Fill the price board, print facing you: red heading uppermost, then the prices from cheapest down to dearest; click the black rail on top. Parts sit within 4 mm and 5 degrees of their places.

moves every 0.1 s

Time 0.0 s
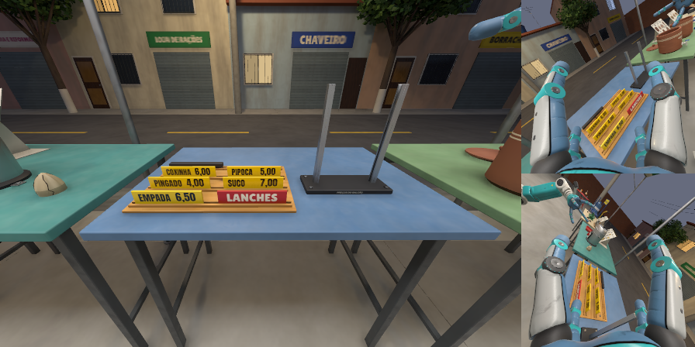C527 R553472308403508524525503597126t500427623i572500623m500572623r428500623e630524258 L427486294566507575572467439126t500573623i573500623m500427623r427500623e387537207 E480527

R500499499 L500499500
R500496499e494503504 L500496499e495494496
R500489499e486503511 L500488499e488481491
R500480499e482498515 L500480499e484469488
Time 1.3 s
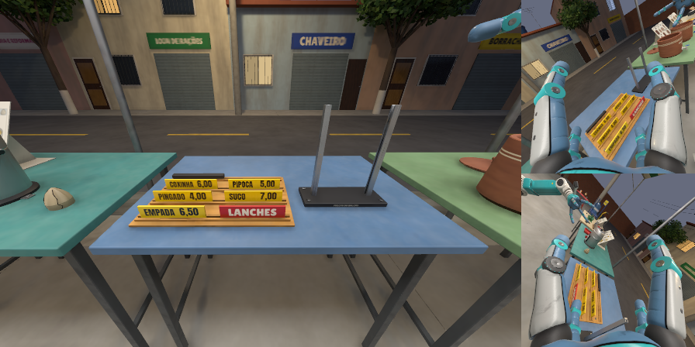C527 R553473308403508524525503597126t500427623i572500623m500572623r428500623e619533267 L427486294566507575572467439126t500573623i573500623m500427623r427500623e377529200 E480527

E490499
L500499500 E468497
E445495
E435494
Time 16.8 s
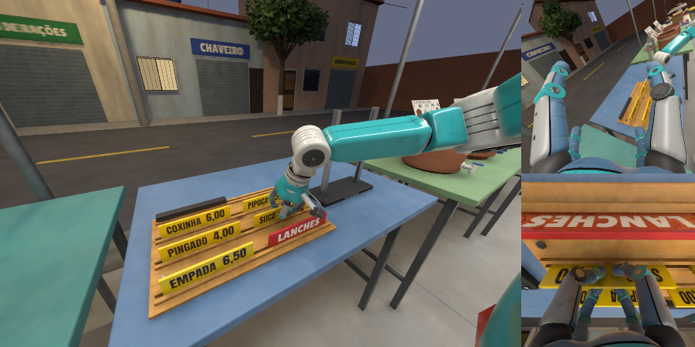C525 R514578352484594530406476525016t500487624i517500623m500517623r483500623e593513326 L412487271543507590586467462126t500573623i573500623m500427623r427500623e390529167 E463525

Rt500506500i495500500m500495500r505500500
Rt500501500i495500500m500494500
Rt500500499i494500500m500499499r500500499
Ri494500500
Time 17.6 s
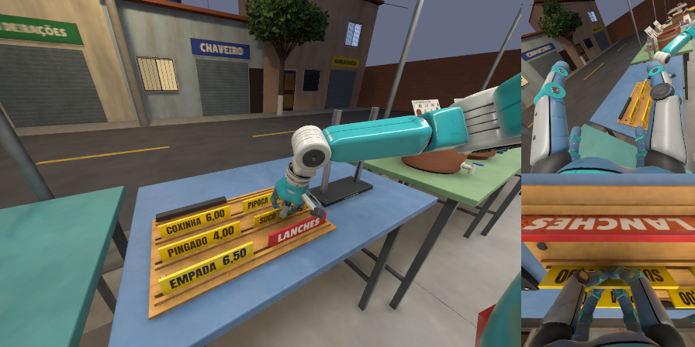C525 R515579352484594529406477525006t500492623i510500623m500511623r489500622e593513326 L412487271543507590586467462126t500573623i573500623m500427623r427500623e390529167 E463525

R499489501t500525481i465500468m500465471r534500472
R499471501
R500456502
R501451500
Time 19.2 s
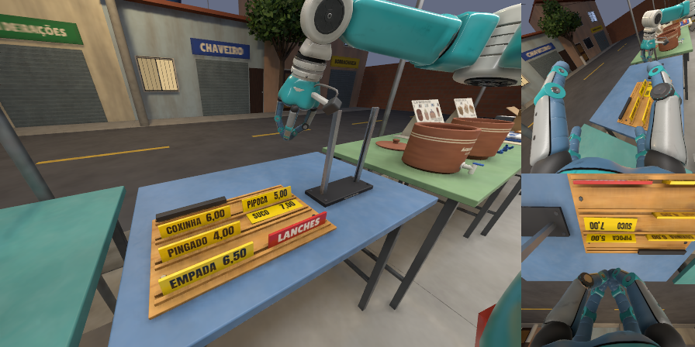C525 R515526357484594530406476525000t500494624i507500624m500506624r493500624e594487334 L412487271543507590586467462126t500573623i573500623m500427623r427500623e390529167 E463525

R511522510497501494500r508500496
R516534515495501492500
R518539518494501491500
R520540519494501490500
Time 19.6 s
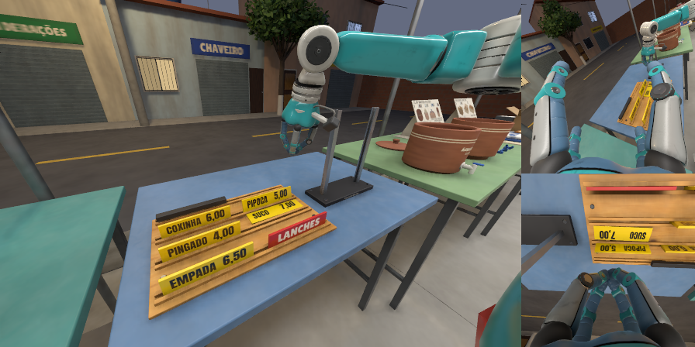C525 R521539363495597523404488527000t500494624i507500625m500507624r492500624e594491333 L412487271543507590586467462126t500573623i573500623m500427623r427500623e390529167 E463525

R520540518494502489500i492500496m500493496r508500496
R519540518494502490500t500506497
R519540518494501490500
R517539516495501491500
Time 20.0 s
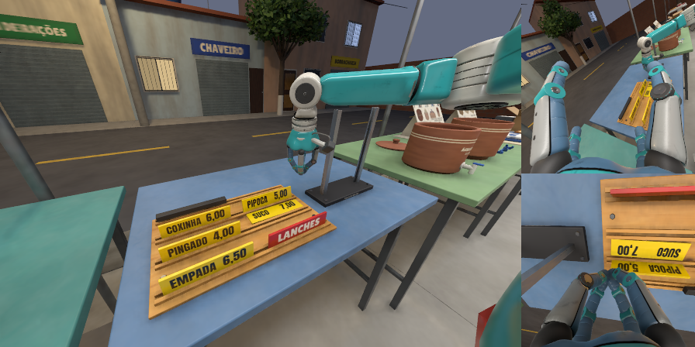C525 R530557371510598514405506529000t500494624i508500625m500507624r492500624e590497334 L412487271543507590586467462126t500573623i573500623m500427623r427500623e390529167 E463525

R513536512496501492500
R509531508497501495500
R506527505499500498500r507500496
R504525503t500505497
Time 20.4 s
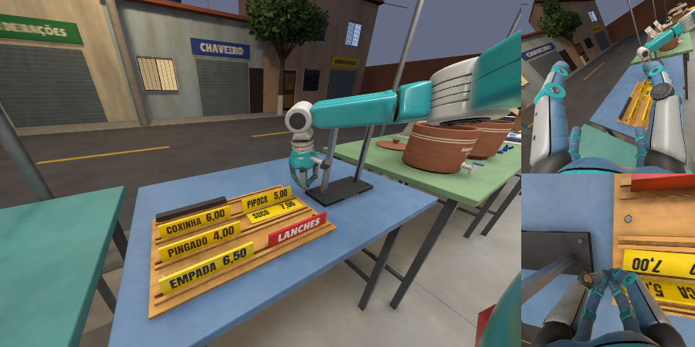C525 R534572375518598509406515530000t500494624i508500625m500507624r492500624e585504334 L412487271543507590586467462126t500573623i573500623m500427623r427500623e390529167 E463525

R503524501i493500496
R501523500
R500521500t500505497
R500514500
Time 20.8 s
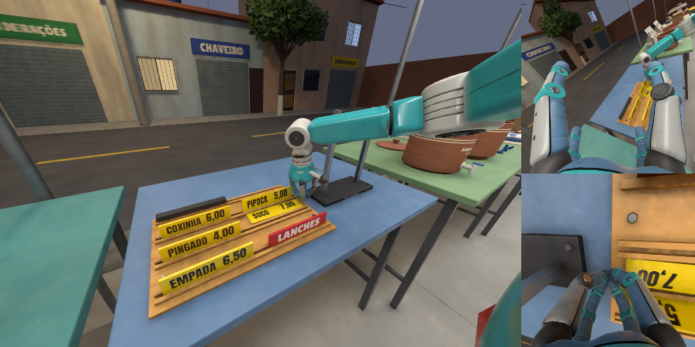C525 R535582375518598509406515530000t500494624i508500625m500507624r492500624e583509332 L412487271543507590586467462126t500573623i573500623m500427623r427500623e390529167 E463525

hold
Rt500505497
hold
hold
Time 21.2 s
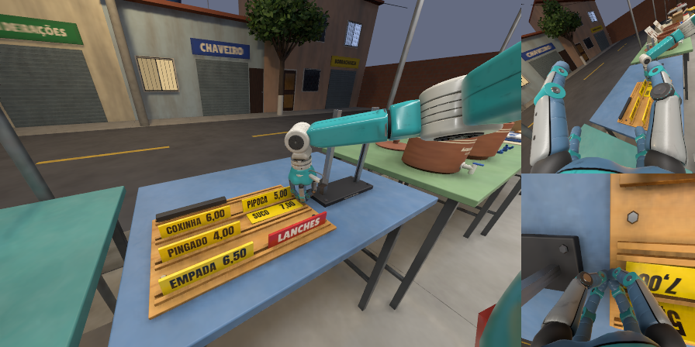C525 R535584375518598510406514530000t500494624i507500624m500506624r492500624e583509332 L412487271543507590586467462126t500573623i573500623m500427623r427500623e390529167 E463525

R498499498m500494496r506500496
R494499495i494500496
R489499493
R486499492500500501500r506500497
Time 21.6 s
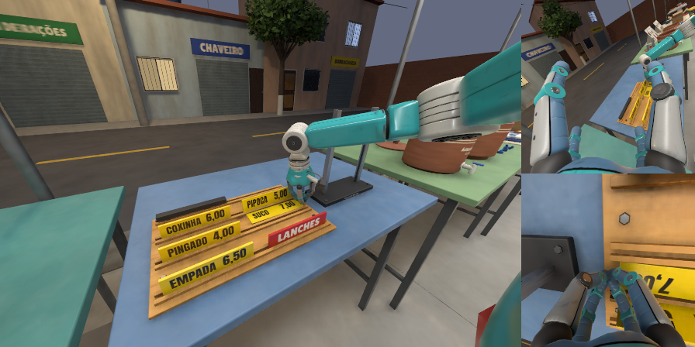C525 R532584374518598510406514530000t500494623i508500624m500507623r492500624e582510332 L412487271543507590586467462126t500573623i573500623m500427623r427500623e390529167 E463525

R480499488499500503500t500504497i494500497
R473498485498500504500
R468498483497500504500
R467499482497500505500
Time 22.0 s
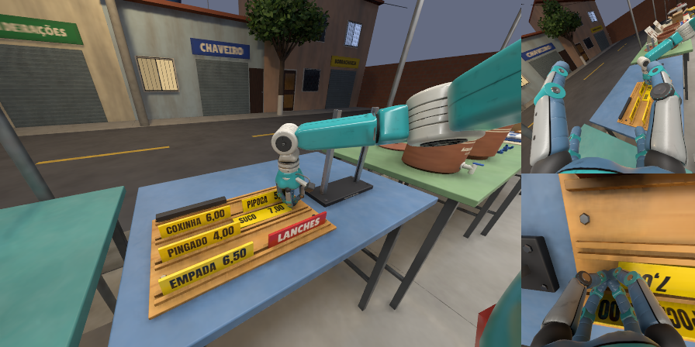C525 R521584368513599507405511529000t500494623i508500624m500507623r492500624e577512332 L412487271543507590586467462126t500573623i573500623m500427623r427500623e390529167 E463525

R468499482498500505500
R468499482498500505500
R468498482497500505500
R467498482497500505500
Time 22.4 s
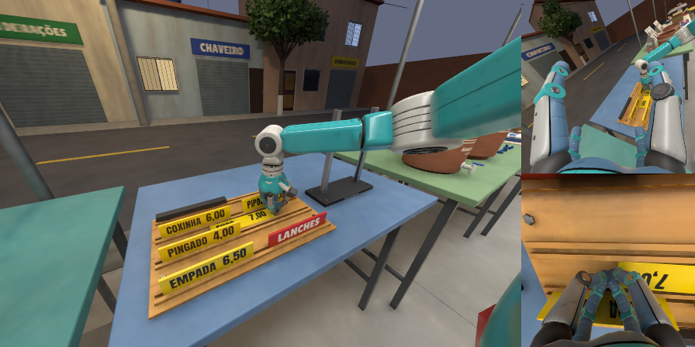C525 R507584360506600503404505529000t500494623i508500624m500507623r492500624e570516332 L412487271543507590586467462126t500573623i573500623m500427623r427500623e390529167 E463525

R467499483498500505500e481504500
R468499482498500504500
R468499482498500503500
R468499482i495500497
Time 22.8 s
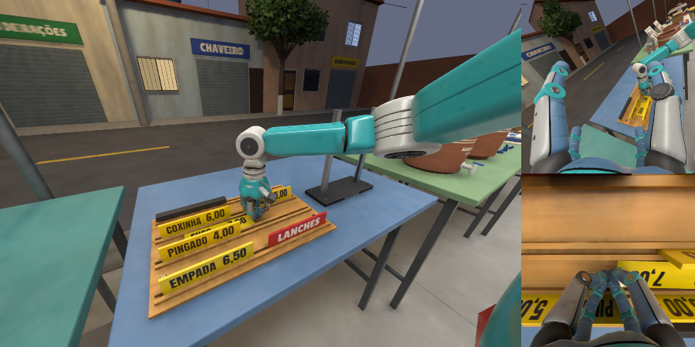C525 R493584352500600500404500529000t500494623i508500624m500507623r492500624e561518331 L412487271543507590586467462126t500573623i573500623m500427623r427500623e390529167 E463525

R468498482
R467498482
R467499482
R467499482
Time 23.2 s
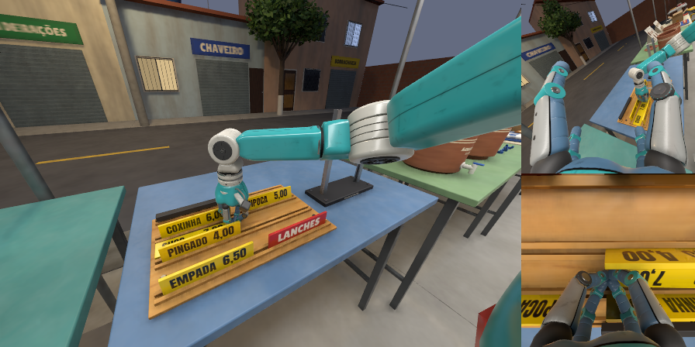C525 R479584345500600500404500529000t500494623i508500624m500506623r492500624e548520329 L412487271543507590586467462126t500573623i573500623m500427623r427500623e390529167 E463525

R468499482
R468498482
R474498485r505500497
R482499489t500504497
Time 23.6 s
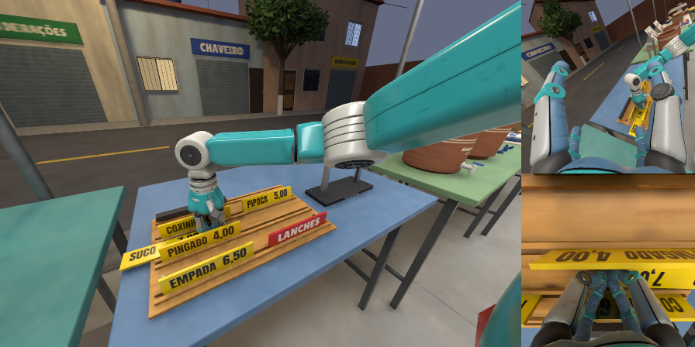C525 R465584338500600500404500529000t500494623i508500624m500506623r492500624e536520325 L412487271543507590586467462126t500573623i573500623m500427623r427500623e390529167 E463525

R488499493
R490499495
R494497496
R498495498t500503498
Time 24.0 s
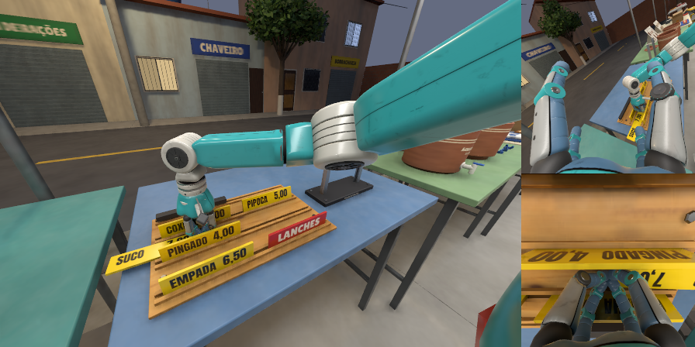C525 R461584335500600500404500529000t500494622i508500623m500506623r492500623e532520323 L412487271543507590586467462126t500573623i573500623m500427623r427500623e390529167 E463525

R500488499
R501479500m500495497
R500466500t500497500i502500500m500502499r498500500
R499454500t500477503i522500503m500521502r479500503
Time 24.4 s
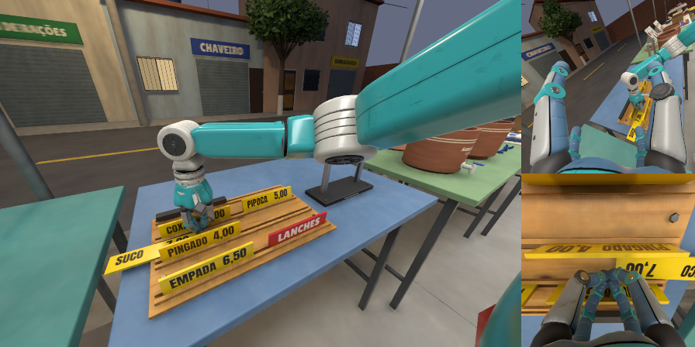C525 R461575335500600500404500529001t500493622i509500623m500507623r491500623e533517326 L412487271543507590586467462126t500573623i573500623m500427623r427500623e390529167 E463525

R490453499500505500500t500462501i540500501m500538501r461500501
R479459499500512500500t500463499i539500499m500538500r462500499
R475469498500514499500i525500498r475500498
R478478498500512500500t500491499i511500498r489500498
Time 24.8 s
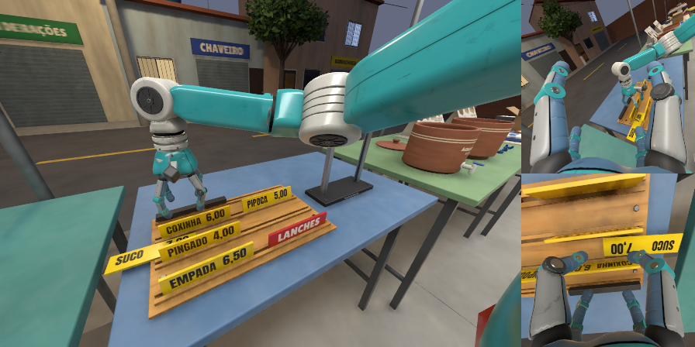C525 R454558335500600500409500542078t500453623i547500625m500544624r454500624e525509327 L412487271543507590586467462126t500573623i573500623m500427623r427500623e390529167 E463525

R487487499500507500500t500498500i503500499
R495494500500503500500i500500499
Rt500501500m500500499r500500499
Rm500499500r501500500
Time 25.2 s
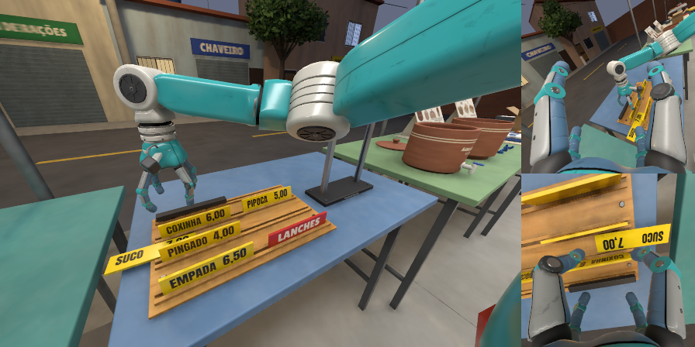C525 R450555335500600500412500548084t500451623i549500623m500549623r451500623e521507325 L412487271543507590586467462126t500573623i573500623m500427623r427500623e390529167 E463525

R501499499t500501500
Ri499500500 B500500507
B500500522
Rt500501500r501500500 B500500541
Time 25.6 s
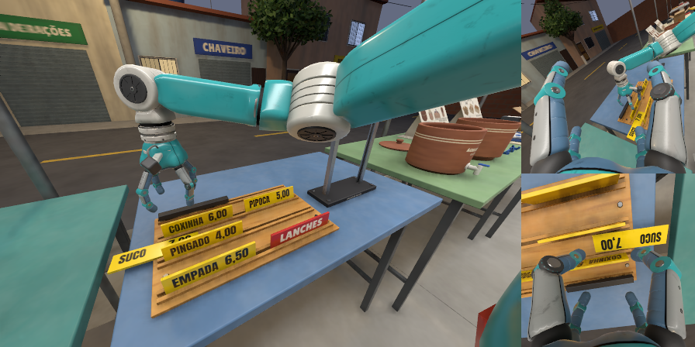C525 R450556335500600500412500548083t500451623i549500623m500548623r452500623e522507325 L412487271543507590586467462126t500573623i573500623m500427623r427500623e390529167 E463525

R499498498 L500499497 B500501552
B500503554
B500505549
B500506535
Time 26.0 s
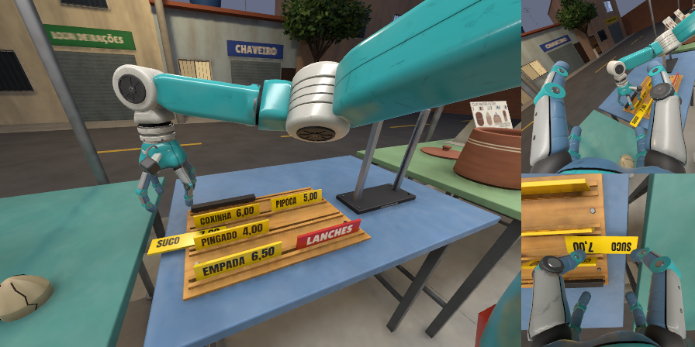C525 R450555335500600500412500548082t500452623i548500623m500548623r452500623e521507325 L412487271543507590586467462126t500573623i573500623m500427623r427500623e390529167 E463525

L501498500
R502499500 L501498501
L502498500
hold
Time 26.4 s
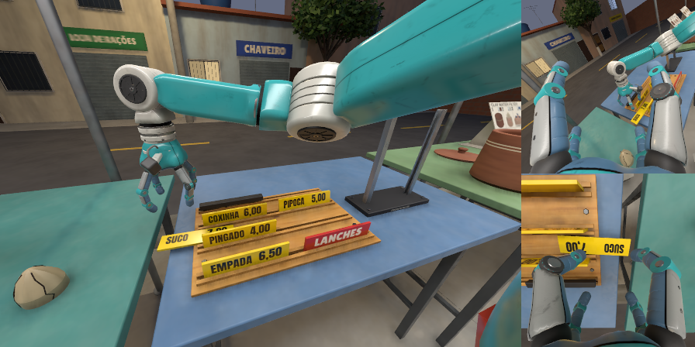C525 R450555335500600500412500548082t500452623i548500623m500548623r452500623e522507325 L412487271543507590586467462126t500573623i573500623m500427623r427500623e390529167 E463525

hold
hold
hold
R500501499t500501500m500499500 B500500500
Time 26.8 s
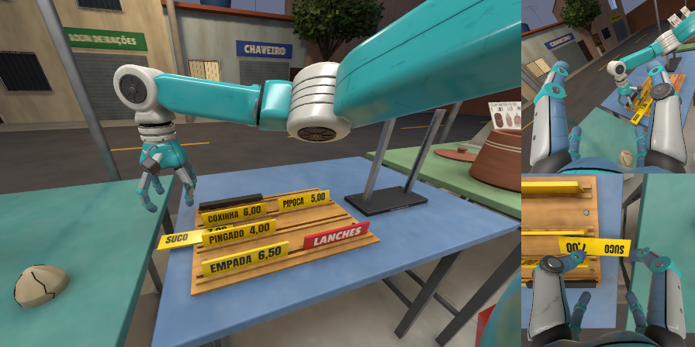C525 R450555335500600500412500548082t500452623i548500623m500548623r452500623e522507325 L412487271543507590586467462126t500573623i573500623m500427623r427500623e390529167 E463525

R497514497500501500500t500503500i496500500m500495500r504500500
R494527493501502500500t500507500i490500499m500490499r510500499
R492537494501503501500t500500501i499500500m500501500r501500500
R491539495500503501500t500498500m500503500r497500500
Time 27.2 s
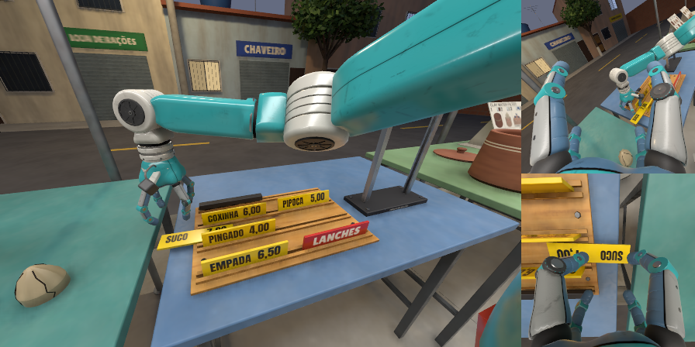C525 R448566333500600501413500550072t500456623i543500623m500542623r458500623e520511322 L412487271543507590586467462126t500573623i573500623m500427623r427500623e390529167 E463525

R494534495500503500500
R497527496
R499523498
R500520500501500501500
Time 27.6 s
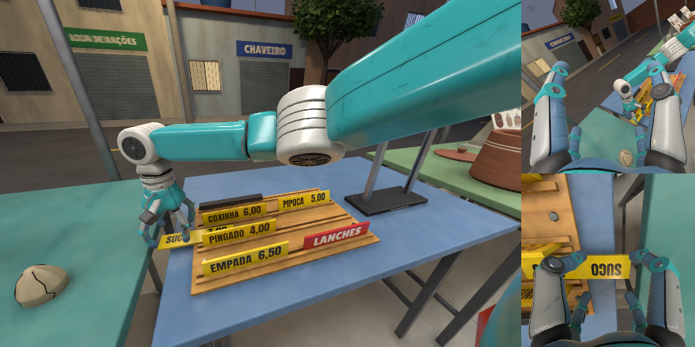C525 R446579332500600500415500552079t500453623i546500623m500546623r453500623e516515316 L412487271543507590586467462126t500573623i573500623m500427623r427500623e390529167 E463525

R500515499
R501510500
R500506500
R500504499
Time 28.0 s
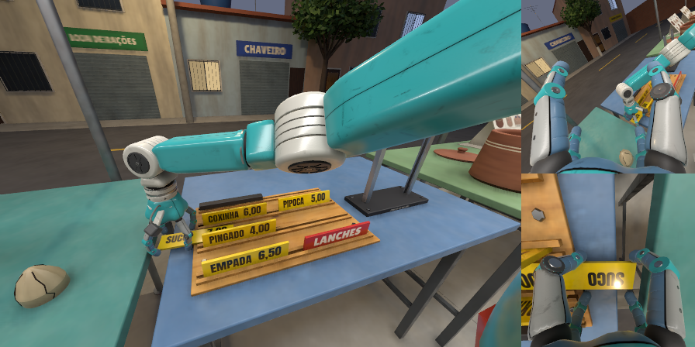C525 R446585332499600501415499552079t500453623i546500623m500546623r453500623e515517315 L412487271543507590586467462126t500573623i573500623m500427623r427500623e390529167 E463525

R500501499
hold
hold
hold
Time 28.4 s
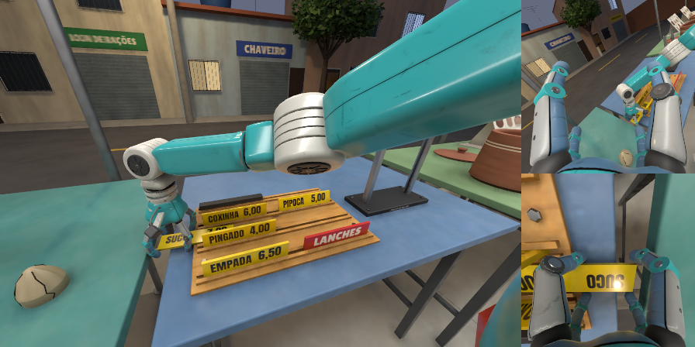C525 R446586332499600501415499552079t500453623i546500623m500546623r453500623e515517314 L412487271543507590586467462126t500573623i573500623m500427623r427500623e390529167 E463525

hold
hold
R501498500
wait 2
R501499499t500504500i496500500m500496500r504500500
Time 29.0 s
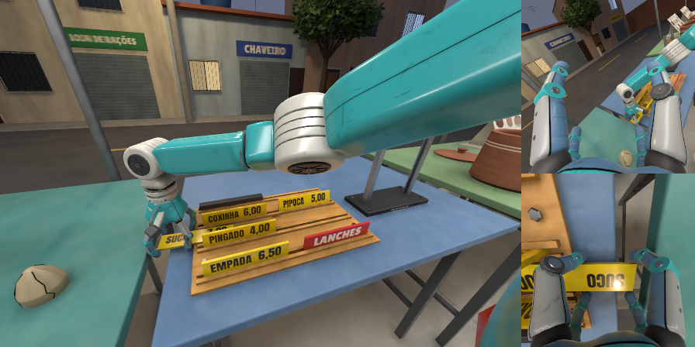C525 R446585332499600501415499552079t500454623i546500623m500546623r454500623e515517314 L412487271543507590586467462126t500573623i573500623m500427623r427500623e390529167 E463525

Rt500505500i495500500m500495500r505500500
Rt500505500i495500500m500495500r505500500
Rt500505500i495500500m500495500r505500500
Rt500502500i495500500m500495500r505500500
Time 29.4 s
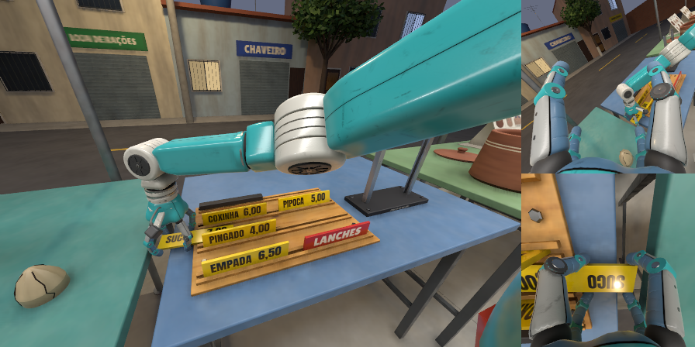C525 R446586332499600501415499552068t500459623i541500623m500540623r460500623e515517314 L412487271543507590586467462126t500573623i573500623m500427623r427500623e390529167 E463525

Rt500499500i495500500m500495500r505500500
Rt500499500i500500499m500499500r505500500
Rt500502500i498500500m500499500r501500500
Rt500508499i490500498m500491498r508500498
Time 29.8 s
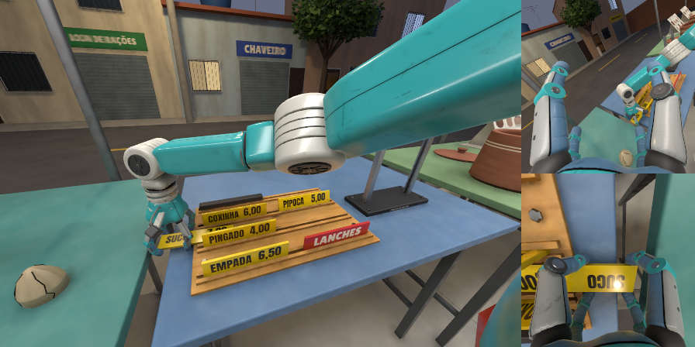C525 R446586332499600501415499552067t500458623i540500623m500539623r462500623e515517314 L412487271543507590586467462126t500573623i573500623m500427623r427500623e390529167 E463525

Rt500513498i481500496m500483496r516500496
Rt500516496i477500494m500479494r521500494
hold
hold
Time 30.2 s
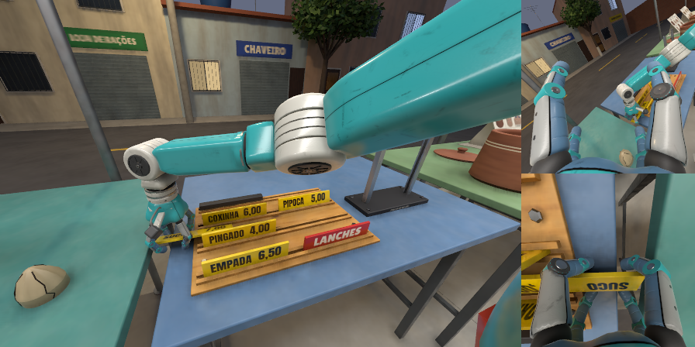C525 R446586332499600501415499552042t500470621i525500620m500525620r475500620e515517314 L412487271543507590586467462126t500573623i573500623m500427623r427500623e390529167 E463525

R500493500t500514497i482500494m500482495r519500494
R501489500t500509498i489500497m500489497r512500496
R501487499t500508499i492500499m500491499r509500498
R500486499t500506499i494500499m500493499r507500498
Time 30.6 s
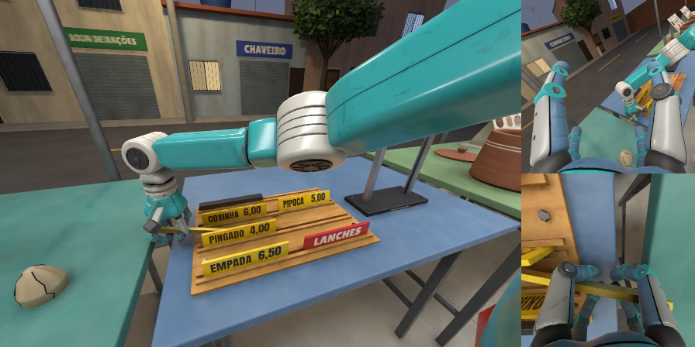C525 R446582332499600501415499552016t500482618i512500617m500512617r488500617e516516316 L412487271543507590586467462126t500573623i573500623m500427623r427500623e390529167 E463525

R500479500t500505499i494500499m500494499r506500499
R501472500t500505500i494500499m500495499r506500499
R501469499t500504500m500495499r506500499
R501471499t500504500i495500499m500495499r506500499
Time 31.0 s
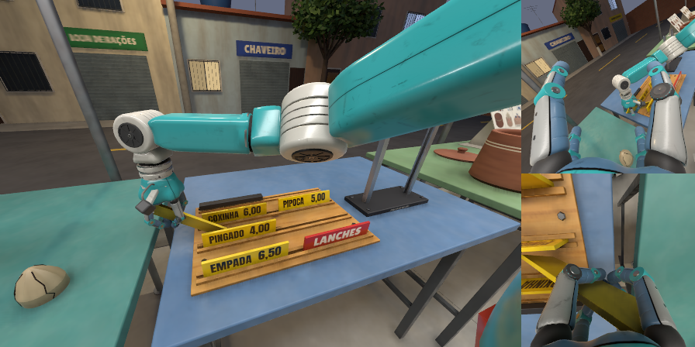C525 R446571332499600501415499552007t500487618i507500617m500508617r493500617e518514319 L412487271543507590586467462126t500573623i573500623m500427623r427500623e390529167 E463525

R500482499i497500500m500496500r504500500
Rt500499502i502500502m500501502r499500502
Rt500497503i503500503m500502502r498500502
Rt500498502i501500502m500500501r499500501
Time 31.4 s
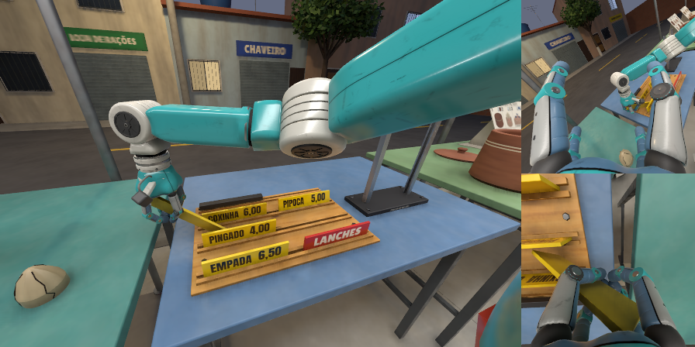C525 R446568332499600501415499552009t500486621i509500619m500509619r491500619e518512320 L412487271543507590586467462126t500573623i573500623m500427623r427500623e390529167 E463525

Rt500501500i499500500m500499500r501500500
Ri497500499m500497499r503500499
R504498500500499498500t500503499i497500499m500497499
R509498502501498495500i497500499m500497499r504500499
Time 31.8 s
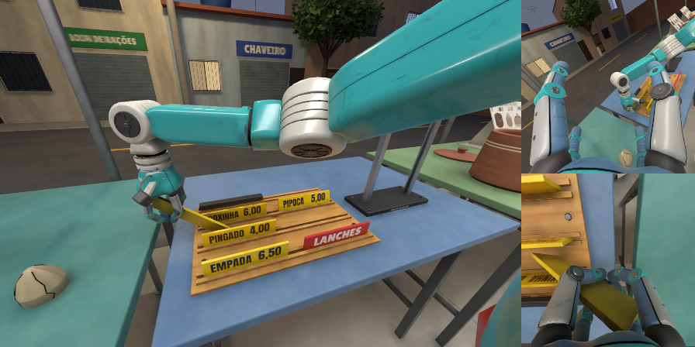C525 R447568332501600501414500551007t500488620i508500619m500508619r492500619e518512320 L412487271543507590586467462126t500573623i573500623m500427623r427500623e390529167 E463525

R513498504502498493500t500502500i497500499m500496499
R514498504503498492500i499500500m500498500r502500500
R514498503503497492500r502500499
R514498503502497492500i498500500m500497499r503500499
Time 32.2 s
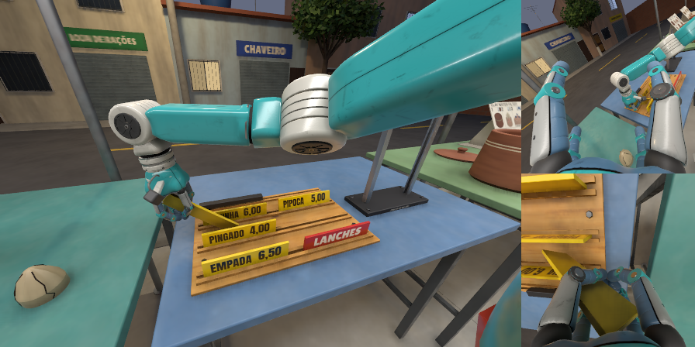C525 R453568334513599505413508548006t500489621i508500620m500508620r492500620e518511321 L412487271543507590586467462126t500573623i573500623m500427623r427500623e390529167 E463525

R514498504502498492500t500501500i497500499
R514498504502498492500e500495503
R513498503502497492500t500502500m500496499e500495503
R514498503502497492500m500496498r504500498e500497502
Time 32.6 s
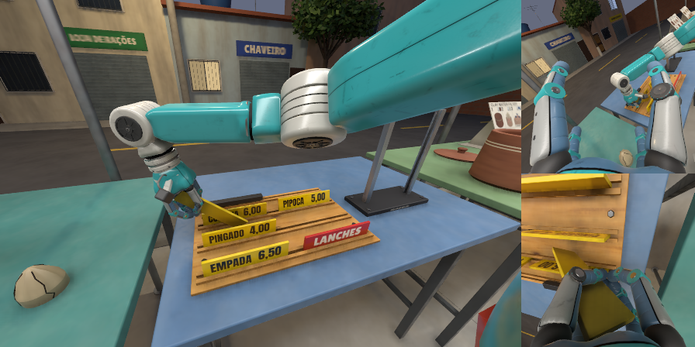C525 R459567336524597509413517545005t500490621i507500620m500508621r493500621e518509322 L412486271543507590586467462126t500573623i573500623m500427623r427500623e390529167 E463525

R514499503502498492500
R514498503503498492500t500502499i496500499m500496498
R514498503503498492500
R514498504502497493500
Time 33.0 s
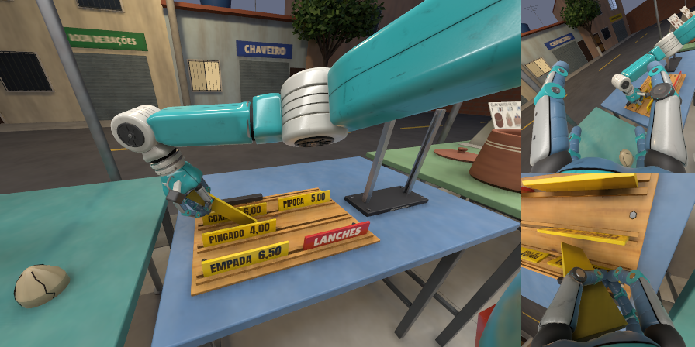C525 R465567338535593513414526544004t500490621i507500621m500508621r493500620e518509322 L412487271543507590586467462126t500573623i573500623m500427623r427500623e390529167 E463525

R516498505502498494500m500495498r505500498
R521498506502499496500e514496511
R527498507501499498500e522492518
R531498508i496500498e528488522
